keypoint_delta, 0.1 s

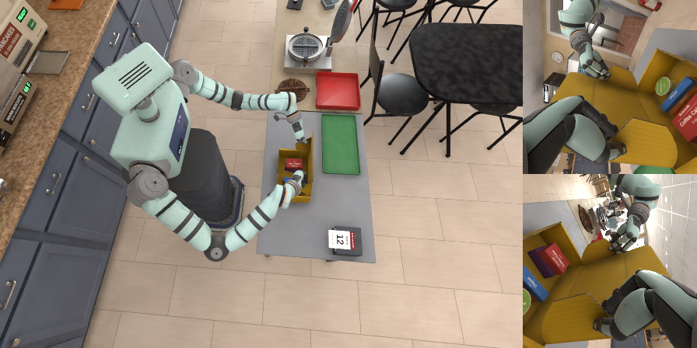R 153 963 355, 51 86 6, 28 -23 93, 0, tips 11 20 104, 18 32 101, 5 33 103. L 167 963 537, 49 86 -15, -11 23 97, 0, tips 12 -22 104, 18 -33 102, 3 -35 104. Base. Camera 1171, -3 93 38, 100 3 0

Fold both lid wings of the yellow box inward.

R491503502503499500502499500t502511498i499498499m499499499 L492504499502498501501498501t502487497i498504498m500501499 B500500500
